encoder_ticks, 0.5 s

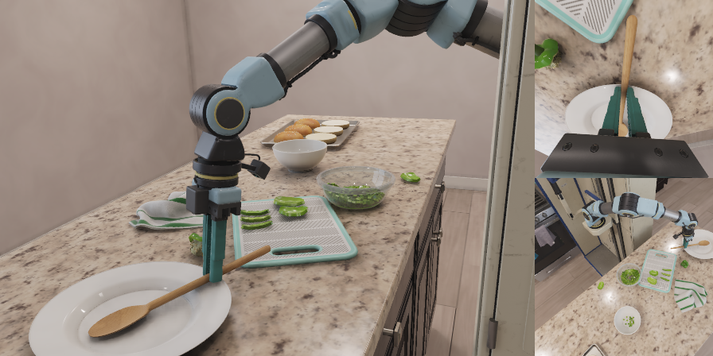R joints -6 58 41 75 -38 53 -8, 749 212 38, 7 13 -99, -86 51 0, 10. Torso joints 726. Camera 386 767 393, 41 -86 -31, -91 -41 -5
1976,2704,2516,2899,1619,2655,1958,10,726

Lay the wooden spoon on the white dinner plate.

1976,2703,2516,2901,1621,2654,1958,50,726
